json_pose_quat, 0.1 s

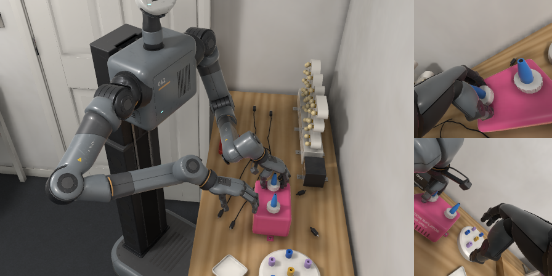R 479 -141 230, 33 7 -94, 82 48 32, 75, tips 16 1 123, 28 92 124, 6 92 125, -17 92 121. L 487 92 123, -1 -2 -100, -74 -67 2, 51, tips 17 -13 123, 27 -80 125, 6 -80 124, -16 -81 121. Base. Camera 890 -936 1284, -42 63 -66, 83 56 0
{"right": {"position": [0.479, -0.141, 0.230], "rotation": [0.126, 0.497, 0.851, 0.115], "gripper": 0.075, "thumb": [0.016, 0.001, 0.123], "index": [0.028, 0.092, 0.124], "middle": [0.006, 0.092, 0.125], "ring": [-0.017, 0.092, 0.121]}, "left": {"position": [0.487, 0.092, 0.123], "rotation": [0.009, 0.915, -0.404, -0.001], "gripper": 0.051, "thumb": [0.017, -0.013, 0.123], "index": [0.027, -0.080, 0.125], "middle": [0.006, -0.080, 0.124], "ring": [-0.016, -0.081, 0.121]}, "base": [0.000, 0.000, 0.000]}

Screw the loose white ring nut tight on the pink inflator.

{"right": {"position": [0.480, -0.140, 0.230], "thumb": [0.017, 0.001, 0.123], "index": [0.027, 0.092, 0.124], "ring": [-0.016, 0.092, 0.121]}, "left": {"position": [0.488, 0.093, 0.125], "rotation": [0.001, 0.980, -0.200, -0.004], "gripper": 0.041, "thumb": [0.017, -0.016, 0.123], "index": [0.027, -0.078, 0.125], "middle": [0.006, -0.079, 0.124], "ring": [-0.015, -0.075, 0.121]}}
